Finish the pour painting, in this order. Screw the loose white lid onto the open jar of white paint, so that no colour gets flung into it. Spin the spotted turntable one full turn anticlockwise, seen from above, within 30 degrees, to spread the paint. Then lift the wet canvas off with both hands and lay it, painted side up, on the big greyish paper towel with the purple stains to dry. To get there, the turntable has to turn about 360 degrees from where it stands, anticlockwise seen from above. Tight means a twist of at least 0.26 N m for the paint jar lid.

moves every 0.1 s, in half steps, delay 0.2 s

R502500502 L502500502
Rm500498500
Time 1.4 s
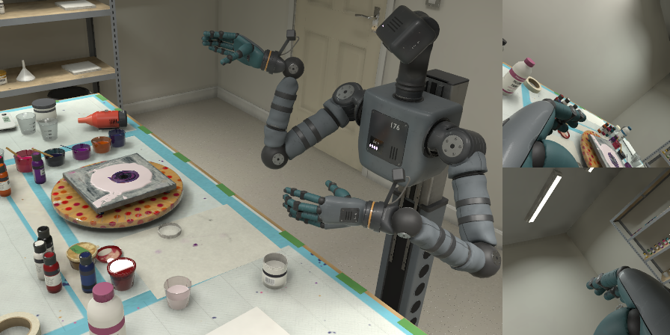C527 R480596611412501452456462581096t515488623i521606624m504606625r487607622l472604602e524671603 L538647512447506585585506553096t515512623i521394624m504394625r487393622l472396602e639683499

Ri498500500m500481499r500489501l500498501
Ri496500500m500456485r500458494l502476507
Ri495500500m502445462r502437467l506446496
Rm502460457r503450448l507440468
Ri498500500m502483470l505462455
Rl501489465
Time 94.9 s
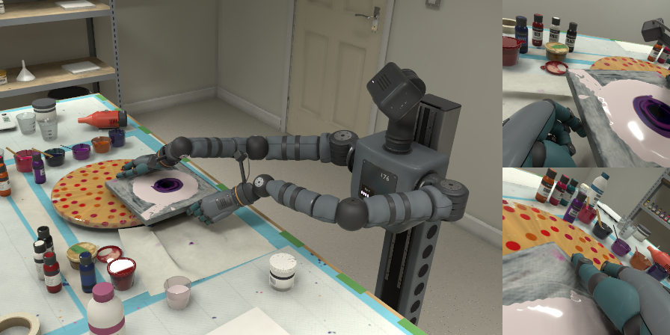C527 R422708613478598499418482554000t568592582i523582605m505584611r487578606l469569591e512679632 L472704578456567560579497561038t515490624i514417625m506456574r490460566l478461560e569671526

Rt498502499 L506494496498500498500
Rm500500499
R504496500500500500500i501497499 Li501500501
hold
Lt501499501
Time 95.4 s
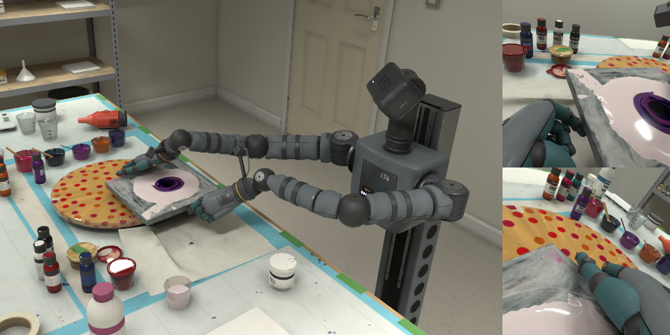C527 R423706611482598492417489555000t564595580i523581605m505584611r487578606l469569591e512678631 L472702577458570558579497561038t515490624i515416625m506456574r490460566l478461560e569669525

R506496498
R510492494 L508494496498500500500
R516488488 L514488488496500498500
R528484478 L524486476494502498500
R538484470500502502500e502502508 L534486466494502496500i500500499
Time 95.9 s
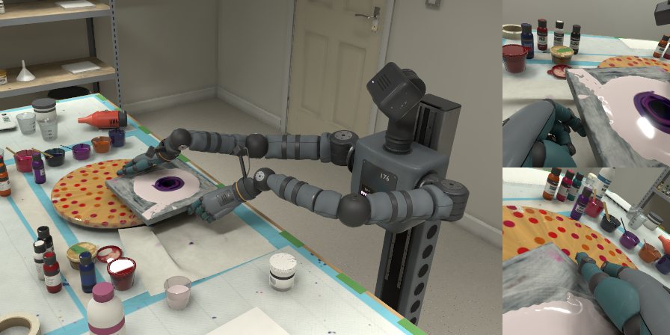C527 R424705610482598492417489555000t564596580i523581605m505584611r487578606l469569591e512677631 L473701575458571557579497561038t515490625i515416626m506456574r490460566l478461560e569668524

R550488456i499497499e502502508 L548488454494502494500
R560490444500502500500 L558488442492502494500
R570494436500504500500 L564492432492504494500e542482432
R574496432 L568496428494504494500
R574500432500502500500 L570498426492504494500
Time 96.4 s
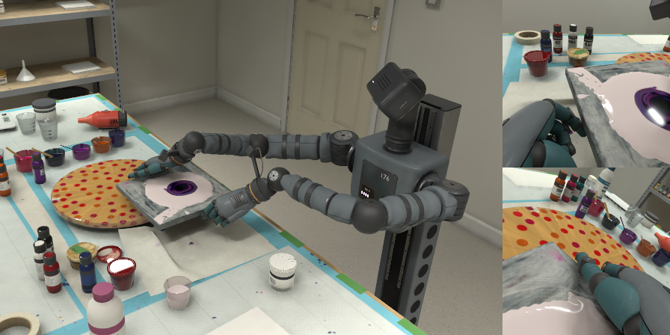C527 R437702597481598493419488557000t564596580i523580605m505584611r487578606l469569591e512679633 L486699561463576553580498560038t515490625i515417625m506456574r490460566l478461560e578663508

R572500432500504500500i500499500 L570500426492504494500
R570502436500504502500 L566502432492504496500e558492446
R564504444502502504500i501499500 L560504438492502496500t502499499
R550508456506502504500i501499500 L550506452492502492500
R536512468508502504500 L536510466490502490500i501500501
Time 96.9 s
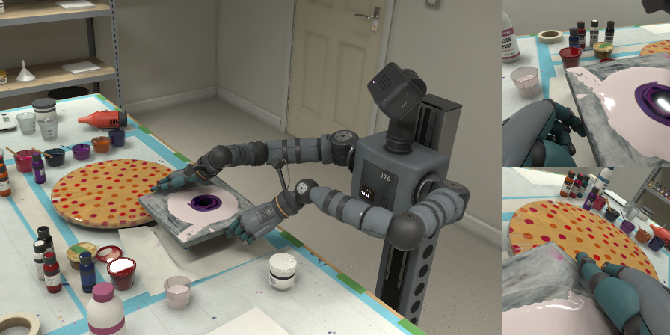C527 R454703580479598493420487559000t564596580i523580605m505584611r487578606l469569591e512682627 L502699544467581549582499557038t515490625i515417625m506456574r490460566l478461560e591662494

R522514480508500504500 L522512478486502490500
R514518490506500504500 L514514488484500490500
R508524496506500506500i500500499 L508522496484500490500
R504530500508500506500 L504530500482500488500t501500501
R502534500508500506500 L502532500482500488500
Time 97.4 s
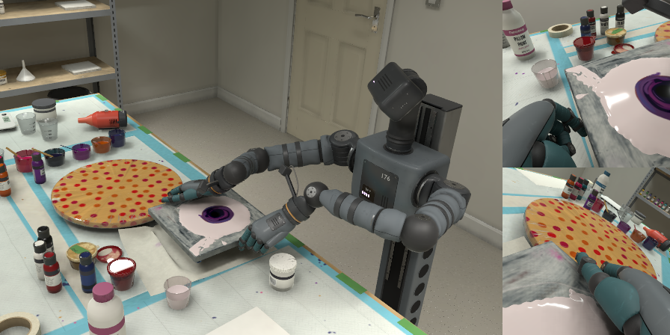C527 R461709574475597500422479559000t564596580i523580605m505584611r487578606l469569591e512686621 L509704536476589538582498557037t516489624i516417626m506456574r490460566l478461560e596659491

R502534500508500506500 L502530500484500490500t500501501
R504526500e502506496 L502526502490500494500t499501500i500500499e486498514
R504516498i499499500 L502520500494500496500
R502508500 L502510500
R502506500l499499500 L504506500t499500500i499499500
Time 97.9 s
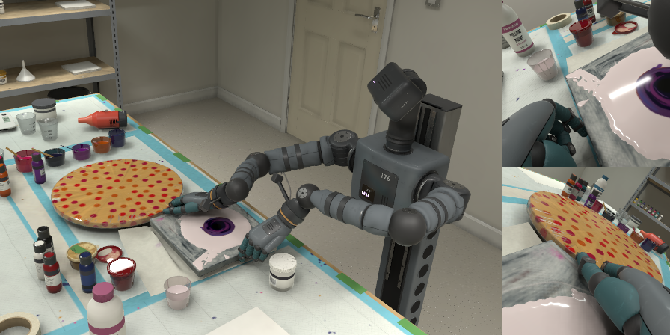C527 R461717574471596505423474558000t564596580i523580605m505584611r487578606l469569591e513689621 L509712536483595526582499557038t516490625i515417625m506456574r490460566l478461560e591658495

L504504500
R504498500
Ri501501500
hold
Rl501500500
hold
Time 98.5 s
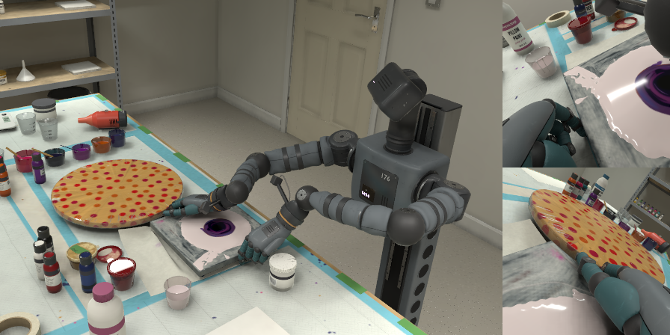C527 R461718574471596505423474558000t564596580i523580605m505584611r487578606l468568591e513689621 L510713536484595526582498557039t515490625i515416625m506456574r490460566l478461560e591659495

L502498500
L500498500
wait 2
Li501500500
Rl499500499
R502500500 Lt500505500i501495501
R502504500i499500499 L504502500t500511500i501487500
R502506500 L504504500t500515500i501480499
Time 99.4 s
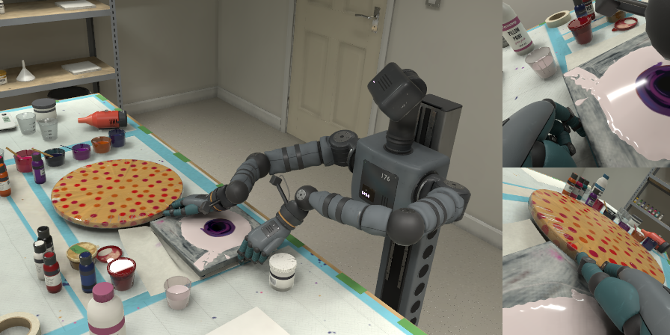C527 R461718574471596505423474558000t564596580i523580605m505584611r487578606l468569591e513690621 L509713536484595526582498557040t515491625i515415625m506456574r490460566l478461560e590659495

R502504502 L504504498t500517499i501477495
R502500506l501500500 L504502496t500512498i501483494
R504500514 L506498496i500494497
R508496520i501500500m500501501 L508490496i499501500
R512486520m500501502l500500501 L508478496i499503501
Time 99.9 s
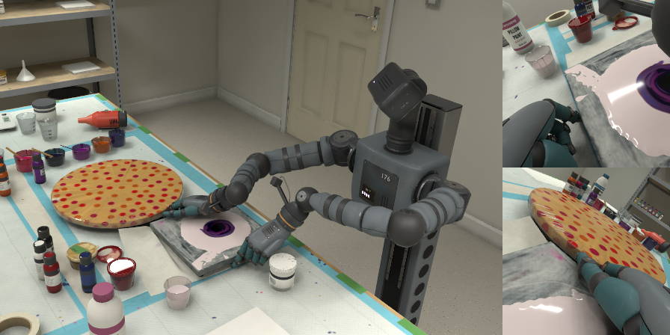C527 R461719576471596505423473558000t564596580i522580604m505583610r487578606l468569590e513690623 L510714535484595526582498557073t515512623i516391622m506456574r490460566l478461560e591659494

R510470516m500501501 L510464498
R508452510e494474506 L512446500
R508434510500494500500e490450512 L514434500
R504418522502484500500e494448530 L516426498
R502414534502476500500e502460548 L518424498
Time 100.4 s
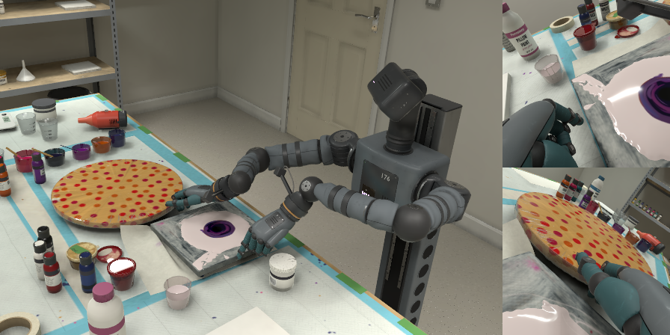C527 R463711579471596505422474557000t564596580i523580604m505585612r487578606l468569591e513687626 L512704535484595526582498557071t515512623i515397624m506456574r490460566l478461560e593656494

R498420538502472498500e506464550 L522426494498502502500
R494428540504470498500 L528432488494502506500
R492436544508466498500 L536436478490502512500
R492440546508464498500 L542438472486504514500e550474482
R490440548508464498500 L546440470484504516500
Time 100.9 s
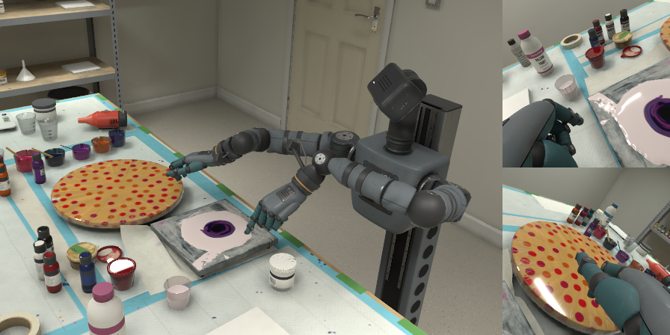C527 R461690589472596501410473535000t564596580i523580604m505585612r487578606l468569591e514676639 L517684533481595523583503556071t515512623i515397624m506456574r490460566l478461560e599647493

R490442548510464498500 L546442468484504518500
R490442546510464498500 L546444466484504516500
R492452538506472500500 L538456474488504512500
R496476518504486500500 L520478488494502506500
R500494504
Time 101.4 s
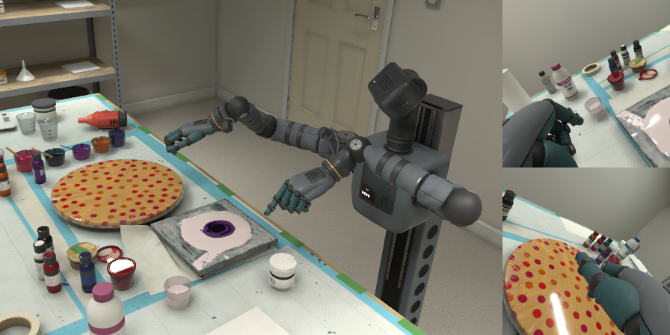C527 R458673603474596499404474499000t564596580i523580604m505585612r487578606l468569591e520669654 L529667523466593510582525551071t515512623i515396624m506456574r490460566l478461560e617642487

L500500500500500500500
L502500500
hold
hold
R504498498
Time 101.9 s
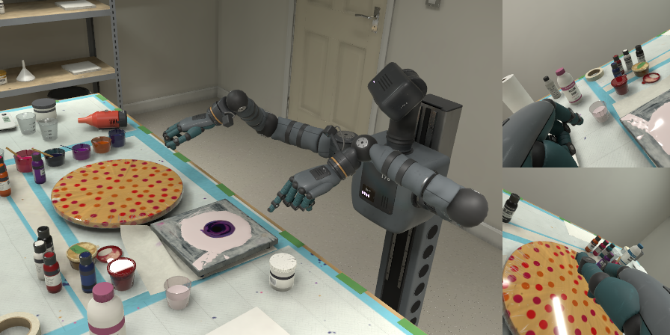C527 R458673603474597500403474497000t564596580i523580604m505585612r487578606l468569591e520669654 L530667523465593509582526550071t515512623i515396624m506456574r490460566l478461560e618642487

hold
R504498498
hold
hold
hold
hold
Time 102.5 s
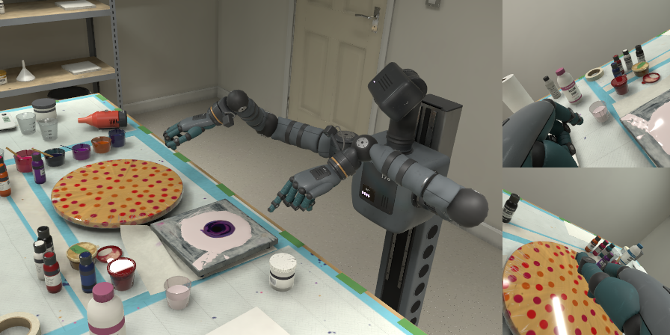C527 R458673603474597500403474497000t564596580i523580604m505585612r487578606l468569591e520669654 L529667523465593509582526551071t515512623i515396624m506456574r490460566l478461560e618642487

hold
hold
hold
hold
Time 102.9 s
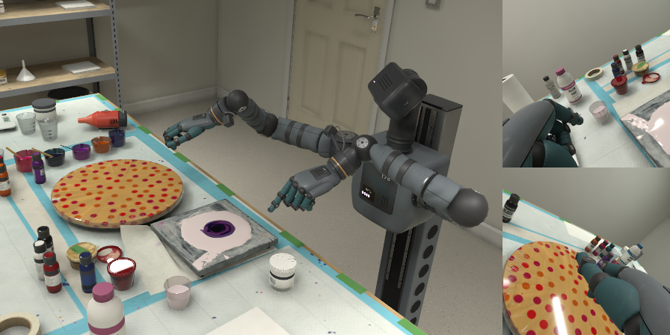C527 R458673603474597500403474497000t564596580i523580604m505585612r487578606l468569591e520669654 L529667523465593509582526551071t515512623i515396624m506456574r490460566l478461560e618642487

hold
hold
hold
hold
hold
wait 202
done
